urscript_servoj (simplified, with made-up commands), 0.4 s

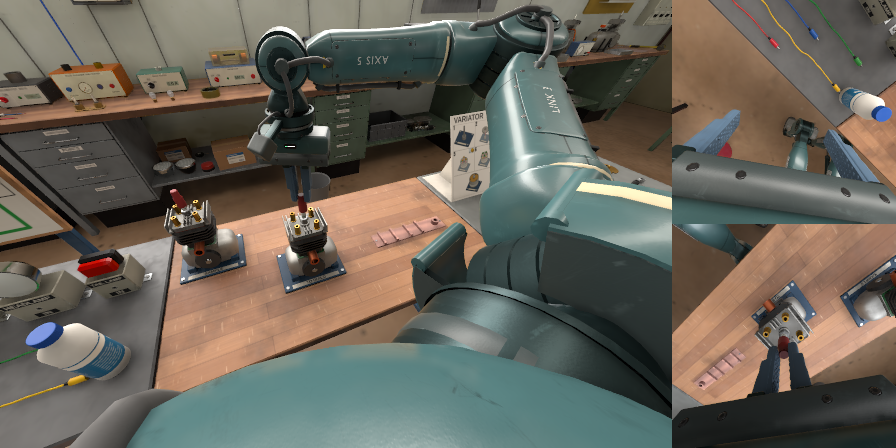R joints 121 54 -108 115 -71 89 102, 399 -224 231, 0 0 -100, 70 71 0, 13. L joints 122 76 -103 106 -77 105 -137, 391 391 259, -1 0 -100, 21 -98 0, 110. Torso joints 262. Base. Head -40 45. Camera 92 -52 497, 54 -46 -71, -64 -77 0
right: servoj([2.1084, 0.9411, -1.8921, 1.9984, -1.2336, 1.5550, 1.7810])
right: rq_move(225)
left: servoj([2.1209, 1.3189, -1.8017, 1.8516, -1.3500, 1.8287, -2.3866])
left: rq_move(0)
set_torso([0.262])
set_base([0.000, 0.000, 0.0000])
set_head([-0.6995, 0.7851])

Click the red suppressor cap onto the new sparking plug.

right: servoj([2.0936, 0.9429, -1.8990, 2.0063, -1.2501, 1.5404, 1.7854])
right: rq_move(255)
